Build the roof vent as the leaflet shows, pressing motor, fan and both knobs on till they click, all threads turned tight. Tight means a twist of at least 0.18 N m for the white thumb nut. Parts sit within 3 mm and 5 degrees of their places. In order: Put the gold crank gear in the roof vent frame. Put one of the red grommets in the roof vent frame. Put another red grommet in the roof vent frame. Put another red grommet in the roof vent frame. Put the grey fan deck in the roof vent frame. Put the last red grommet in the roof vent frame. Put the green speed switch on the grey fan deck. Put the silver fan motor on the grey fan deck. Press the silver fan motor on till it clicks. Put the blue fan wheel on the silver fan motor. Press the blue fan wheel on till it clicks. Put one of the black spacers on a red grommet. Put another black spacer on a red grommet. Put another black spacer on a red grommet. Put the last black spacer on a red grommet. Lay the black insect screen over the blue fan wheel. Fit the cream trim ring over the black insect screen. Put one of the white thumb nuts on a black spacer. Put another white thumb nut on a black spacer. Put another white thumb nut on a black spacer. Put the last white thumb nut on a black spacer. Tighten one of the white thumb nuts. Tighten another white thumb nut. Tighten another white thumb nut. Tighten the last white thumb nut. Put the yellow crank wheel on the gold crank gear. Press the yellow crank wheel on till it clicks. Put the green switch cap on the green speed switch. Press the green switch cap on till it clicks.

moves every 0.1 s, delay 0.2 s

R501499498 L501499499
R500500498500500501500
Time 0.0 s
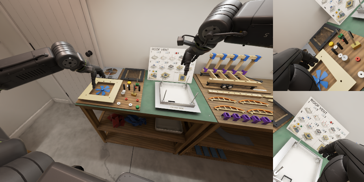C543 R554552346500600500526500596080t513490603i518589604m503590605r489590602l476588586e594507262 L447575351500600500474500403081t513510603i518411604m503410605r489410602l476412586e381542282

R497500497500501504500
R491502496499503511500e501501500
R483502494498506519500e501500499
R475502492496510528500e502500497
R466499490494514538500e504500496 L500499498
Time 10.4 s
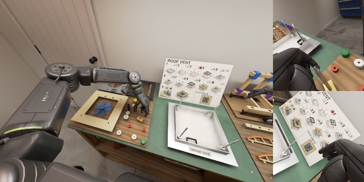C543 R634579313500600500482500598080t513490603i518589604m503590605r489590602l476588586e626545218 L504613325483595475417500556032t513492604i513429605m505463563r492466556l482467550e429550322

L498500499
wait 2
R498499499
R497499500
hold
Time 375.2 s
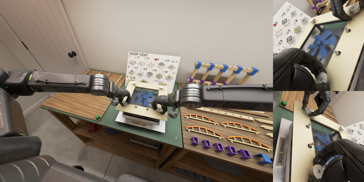C543 R527600321500600500436500577029t511518603i520559604m505560605r492534554l482533549e606533270 L482599333499600500430499429016t515477604i522449605m507448605r491464547l482465542e394542300

hold
hold
L502500500500500500500
hold
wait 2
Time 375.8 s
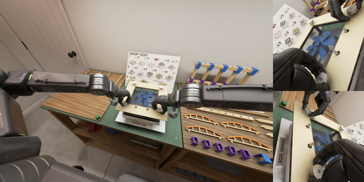C543 R527600321500600500436500577028t511518603i520559604m505560605r492534554l482533549e606533270 L482599333499600500428499431016t515477604i521448605m506449605r491464547l482465542e394542300

L501500500t501463481
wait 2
L502500500
L501500500
hold
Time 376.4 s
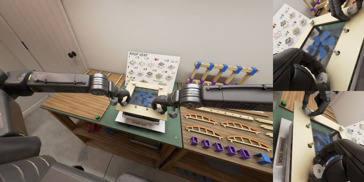C542 R527600321500600500436500577028t512519603i520560604m505560605r492534554l482533549e605533270 L482599333499600500428499430016t515477604i522448605m506449605r491464547l482465542e393542300

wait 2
Lt499468485i496517493m498515492
Lt499485496i498507498m499507498
Lt500501500i500499500m500499500
hold
Lt500502500i499498500m501498500
Lt499502500i499498500m501498500
Lt499504500i499496500m501495500
Lt498506499i499492499m500491499r500501504l500501501
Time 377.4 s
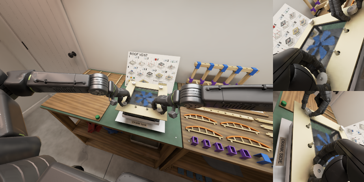C542 R527600321500600500436500577028t512519603i520560604m505560605r492534554l482533549e605533270 L482599333499600500428499431021t516480604i522445606m506446605r491464547l482465542e393542300

Lt498503500i499494499m499492499r500501503l500502504
Li499496500m499496500r500502506
L501500501500499500500r500501504l501501505
L501500500500494500500t499499500r500501504
